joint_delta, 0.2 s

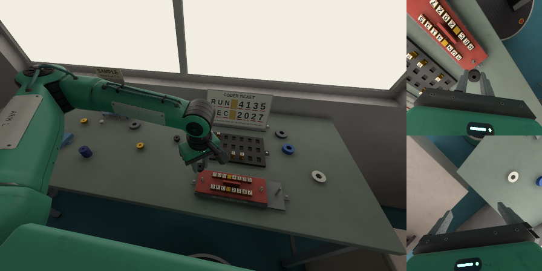R joints 100 90 -82 110 -84 107 -124, 428 -549 231, -1 0 -100, 58 81 -1, 110. L joints 95 31 -97 125 90 -84 132, 424 72 107, 0 1 -100, -63 78 0, 27. Torso joints 619. Base. Camera 134 11 561, 69 12 -72, 17 -99 0

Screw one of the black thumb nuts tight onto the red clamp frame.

R498501498501499497500500 L475487487497468512514496 T502 B500500500
